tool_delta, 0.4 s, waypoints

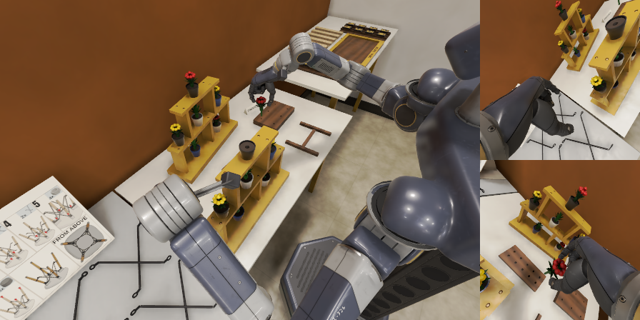R 67 526 768, -1 100 2, -93 -1 37, 30, tips 15 14 124, 15 75 125, 7 44 66, -10 41 59, -21 40 54. L -135 480 272, 1 100 0, 46 0 -89, 51, tips 15 -1 124, 15 -92 125, 6 -43 74, -10 -40 66, -21 -39 59. Base. Camera 846, -2 74 67, 100 2 0

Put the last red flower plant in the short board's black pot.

R588486455501501478485t501507499i500493499m500500500r500500500l500500500 L421544510500499500501t500500500i500500500m500500500r500500500l500500499 B500500500
